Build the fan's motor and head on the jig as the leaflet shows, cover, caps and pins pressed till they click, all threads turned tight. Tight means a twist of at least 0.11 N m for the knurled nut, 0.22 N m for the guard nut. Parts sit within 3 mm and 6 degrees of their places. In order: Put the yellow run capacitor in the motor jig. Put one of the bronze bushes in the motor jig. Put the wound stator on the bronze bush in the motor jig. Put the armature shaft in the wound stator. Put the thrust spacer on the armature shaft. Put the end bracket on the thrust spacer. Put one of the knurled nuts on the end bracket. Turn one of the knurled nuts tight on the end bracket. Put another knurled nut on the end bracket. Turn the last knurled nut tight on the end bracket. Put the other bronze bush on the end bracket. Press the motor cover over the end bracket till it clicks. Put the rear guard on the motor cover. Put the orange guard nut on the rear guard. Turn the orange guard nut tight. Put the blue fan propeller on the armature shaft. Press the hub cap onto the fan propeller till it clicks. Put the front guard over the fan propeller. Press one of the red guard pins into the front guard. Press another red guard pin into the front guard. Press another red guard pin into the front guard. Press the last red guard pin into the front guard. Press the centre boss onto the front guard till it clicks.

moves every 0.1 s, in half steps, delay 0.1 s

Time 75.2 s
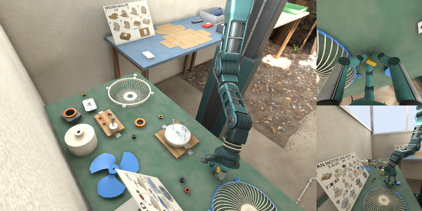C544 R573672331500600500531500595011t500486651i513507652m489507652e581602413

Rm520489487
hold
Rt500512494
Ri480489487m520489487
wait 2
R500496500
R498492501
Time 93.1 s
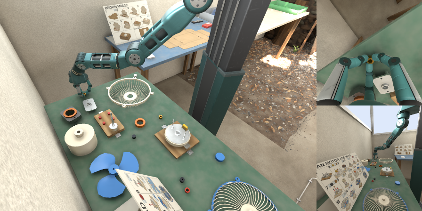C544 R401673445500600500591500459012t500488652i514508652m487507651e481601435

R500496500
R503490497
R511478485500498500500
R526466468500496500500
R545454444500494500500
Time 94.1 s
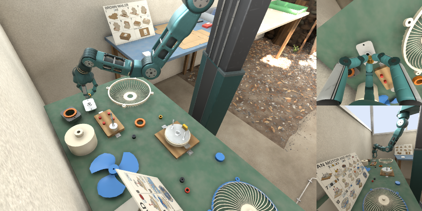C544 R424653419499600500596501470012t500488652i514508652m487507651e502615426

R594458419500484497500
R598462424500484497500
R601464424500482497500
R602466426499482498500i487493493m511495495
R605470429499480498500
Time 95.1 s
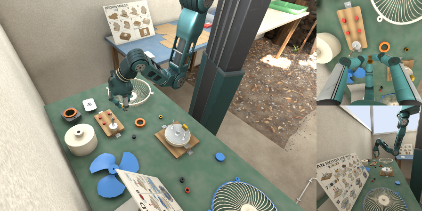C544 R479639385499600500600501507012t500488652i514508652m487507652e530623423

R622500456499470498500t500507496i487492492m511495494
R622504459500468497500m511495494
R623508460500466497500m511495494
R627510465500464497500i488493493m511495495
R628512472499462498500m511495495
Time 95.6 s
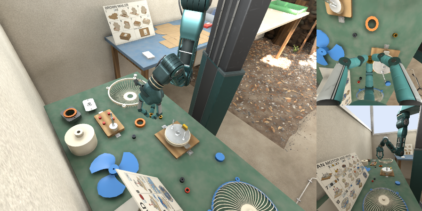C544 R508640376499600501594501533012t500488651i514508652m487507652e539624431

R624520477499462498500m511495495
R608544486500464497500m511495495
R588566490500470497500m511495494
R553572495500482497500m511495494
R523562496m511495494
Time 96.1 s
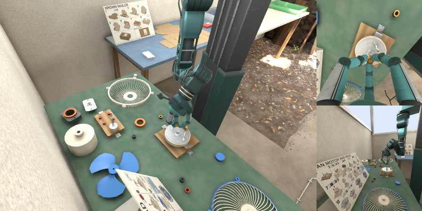C544 R533652373499600501582500558012t500488651i514508652m487507652e538624441

R506538498499498498500m511495495
Rm511495495
Rm511495495
R500500500499500498500m511495494
Rm511495494
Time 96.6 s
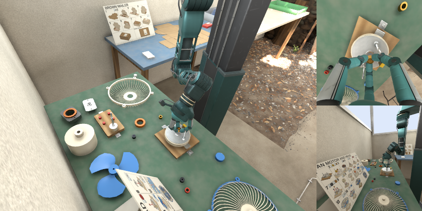C544 R533656373500600500581500558012t500488651i514508652m487507652e538623443

Rm511495494
Rt500507497i487492493m511495494
Ri487492493m511495494
R499502498i488492493m511495494
R499504498m511495495
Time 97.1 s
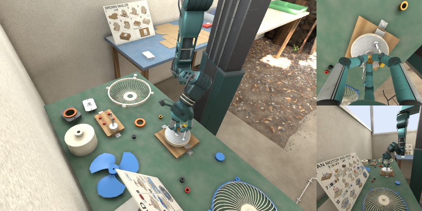C544 R533657373500600500581500558012t500488652i514508652m487507652e538623444

R499508498i488492493m511495495
R500510500i488492493m511495495
R500512500i488492493m511495494
R500512500i488492493m511495494
R500512500i488492493m511495494
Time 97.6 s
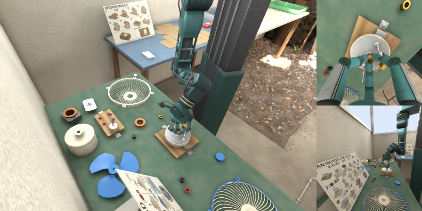C544 R533659372500600500581500559012t500488652i514508652m487507652e537623444

R500512500i488492493m511495494
R500510500i488492493m511495494
R500506500i488492493m511495495
Ri488492493m510496495
Ri488492493m510496495
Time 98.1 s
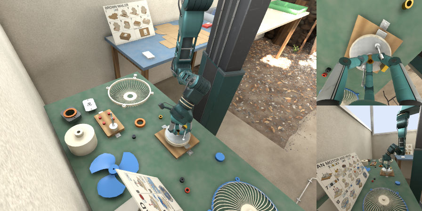C544 R533661372500600500581500558011t500488652i514508652m488507651e537623445

R499500498i488492493m510496495
R500500500i488492493m510496495
Ri487491493m511496495
Ri487491493m511496495
Rt501507497i487491493m511496495
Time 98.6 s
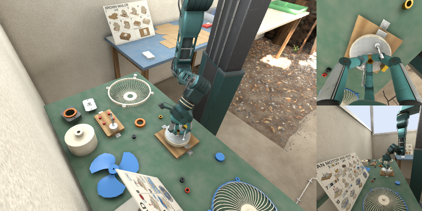C544 R533661372500600500581500558012t500488652i514508652m487507652e537623445

Rt501507497i487491493m511496495
Rt501507497i487491493m511496495
R500500500501500502500t501507497i488491493m511496495
R500498500t501507497i488491493m511496495
Ri487491492m511496494
Rt501507496i487491492m511496494
Ri487491492m511496494
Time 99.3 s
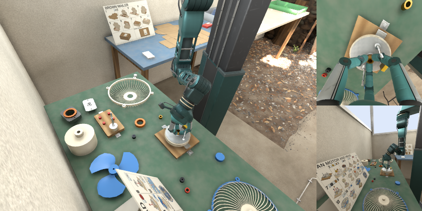C544 R533660372500600500581500558012t500488652i514508652m487507651e537623445

Ri488491493m511496495
Rt501507497i488491493m511496495
Rt501507497i488491493m511496495
R501500502t501507497i488491493m511496495
Rt501508497i488491493m511496495
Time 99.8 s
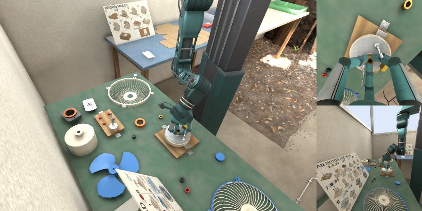C544 R533660372500600500581500558012t500488652i514508652m487507652e537623445

Rt501508497i488491493m511496495
R500502500t501507496i488491492m511496494
R500508500t501507496i488491492m511496495
R500508500t501507496i488491492m511496494
R500500500i488491493m511496495
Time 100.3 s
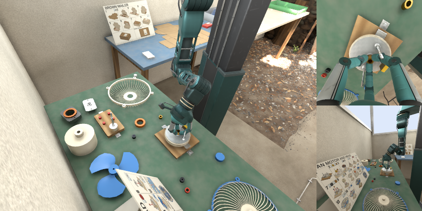C544 R533661372500600500581500558012t500488652i514508651m487507651e537623445

Ri488491493m510496495
Ri488491493m510496495
Ri488491493m511496495
Ri488491493m511496495
Rt501508496i488491493m511496495
Rt501508496i488491493m510496495
R499500498t501508496i488491493m511496495
R496500498i488491493m511496495
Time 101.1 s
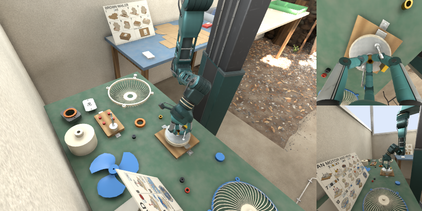C544 R533661372500600500581500558012t500488652i514508651m487507651e537623445

R497502497t501507497i488491493m511496495
R502502496t501507497i488491493m511496495
R503502497i488491493m510496495
R504502499t501508496i488491493m510496495
R506502501t501508496i488491493m510496495
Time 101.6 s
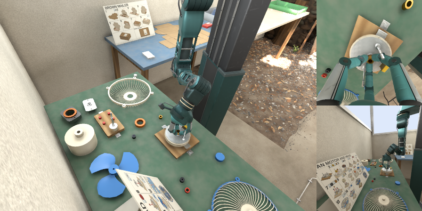C544 R533661372500600500581500558012t500488652i514508651m487507651e537623444

R505502503t501508496i488491493m510496495
R504502505t501508496i488491493m510496495
R501502504t501508496i488491493m510496495
R499502506t501508496i488491493m510496495
R497502505t501508496i489491493m510496495
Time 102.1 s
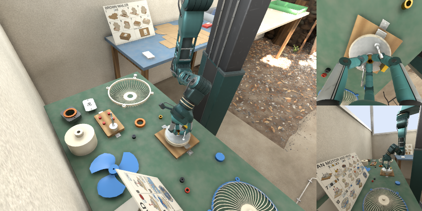C544 R533661373500600500581500558012t500488652i514508651m487507651e537623445

R495504504t501508496i489491493m510496495
R496504501t501508496i489491493m511495495
R496504498t501508496i489491493m511495495
R497504497i489491494m511495495
Ri489491494m511495495
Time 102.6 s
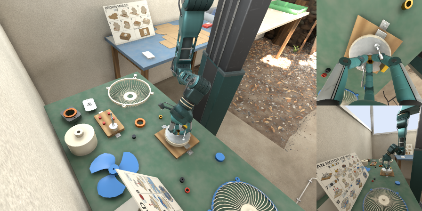C544 R533661372500600500581500558012t500488652i513508651m486508652e537623445

R500504497t501508496i489491494m512495494
R502504499t501508496i489491494m512495494
R503504500t501508496i489491494m511495494
Rt501508496i489491494m511495494
R501504502t501508496i489492494m511495494
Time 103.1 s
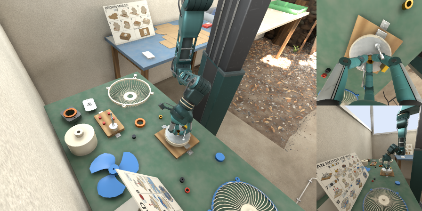C544 R533661372500600500581500558012t500488652i513508651m487508652e537623445

Rt501508496i489492494m511495494
Rt501508496i489492494m511495494
Rt501508496i489492494m511495494
Rt501508496i489492494m511495494
Rt501508496i489492494m511495494
Rt501508496i489492494m511495494
Rt501508496i489492494m511495494
R501498502t501508496i489492494m511495494
R500488503t501508496i489492494m511495494
R500486500t501508496i489491494m511495495
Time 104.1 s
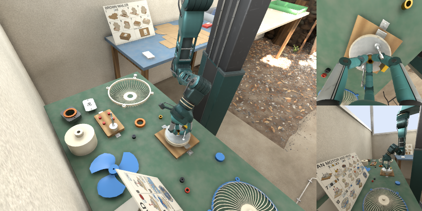C544 R533660373500600500581500559012t500488652i514508651m487507651e537623445

R500490500t501508496i489491494m511495495
Rt501508496i489491494m511495495
Rt501508496i488491493m511495494
Rt501508496i488491493m511495494
Rt501508496i488491493m511495494
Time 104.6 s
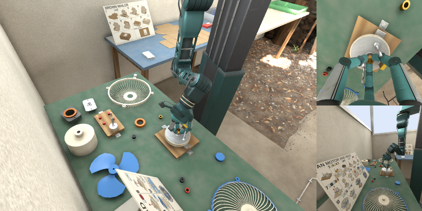C544 R533659373500600500581500558012t500488652i514508652m487507652e537623444

Rt501508496i488491493m511495495
Rt501508496i488491493m511495495
Rt501508496i488491493m511496495
R500502500t501508496i488491493m511495494
R500504500t501508496i488491493m511495494
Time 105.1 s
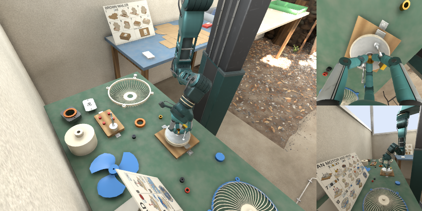C544 R533659373500600500581500558012t500488652i514508652m487507652e537623444

R500508500t501508496i488491493m511495494
R500508500t501508496i488491493m511496494
R500508500t501508496i488491493m511496494
R500508500t501508496i488491493m511496494
Rt501508496i489491494m510496495
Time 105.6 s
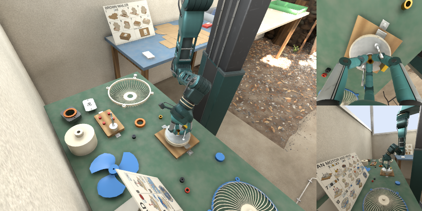C544 R533661372500600500581500558011t500488652i514508652m488507651e537623445

Rt501508496i489491494m510496496
Rt501508496i489491494m510496496
Rt501508496i489491494m510496496
Rt501508496i489491494m510496495
R500504500t501508496i489491494m510496495
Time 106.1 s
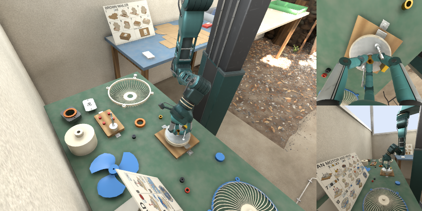C544 R533661372500600500581500558012t500488652i514508652m487507651e537623445

R497502497t501508496i489491494m510496495
Rt501508496i489491494m510496496
R500500497t501508496i489491494m510496496
R503500497t501508496i489491494m510496495
R504502499t501508496i489491494m510496495
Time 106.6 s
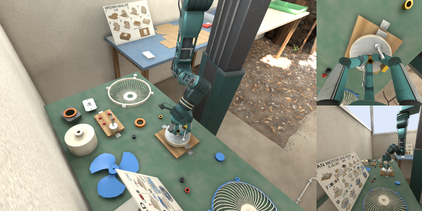C544 R533661372500600500581500558012t500488652i514508652m487507652e537623444

R504502502t501508496i489491494m510496495
R505502503t501508496i489491494m510496495
R503502503t501508496i489491494m510496495
R501502504t501508496i489491494m510496495
R498502504t501508496i489491494m510496495
